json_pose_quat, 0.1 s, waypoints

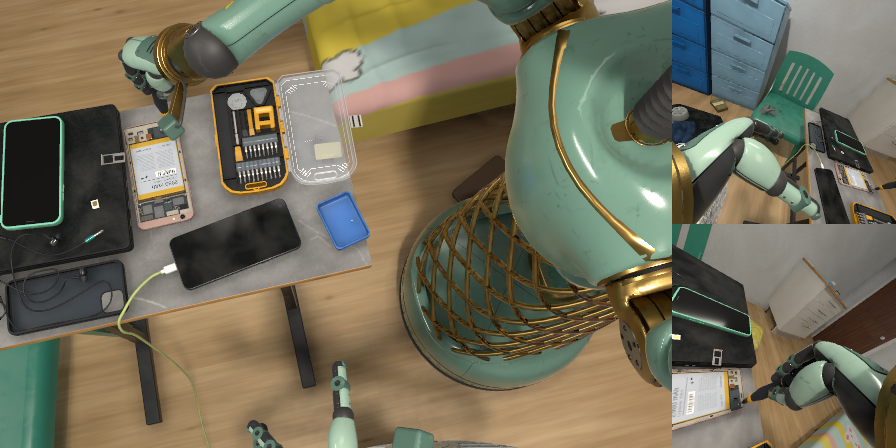R 524 -249 114, 9 -5 -100, 67 -73 10, 5, tips 13 30 104, 20 47 105, 5 48 105. L 425 166 212, 19 -87 -45, -88 -35 32, 81, tips 13 10 103, 18 -89 104, 3 -89 105. Camera 398 200 853, -7 -29 -95, -97 22 0
{"right": {"position": [0.524, -0.249, 0.114], "rotation": [0.039, 0.931, 0.363, 0.031], "gripper": 0.005, "thumb": [0.013, 0.030, 0.104], "index": [0.020, 0.047, 0.105], "middle": [0.005, 0.048, 0.105]}, "left": {"position": [0.425, 0.166, 0.212], "rotation": [0.399, 0.747, -0.407, 0.342], "gripper": 0.081, "thumb": [0.013, 0.010, 0.103], "index": [0.018, -0.089, 0.104], "middle": [0.003, -0.089, 0.105]}}

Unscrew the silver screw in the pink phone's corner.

{"right": {"position": [0.523, -0.249, 0.113], "rotation": [0.038, 0.831, 0.553, 0.034], "gripper": 0.000, "thumb": [0.013, 0.040, 0.101], "index": [0.019, 0.042, 0.103], "middle": [0.005, 0.043, 0.103]}}
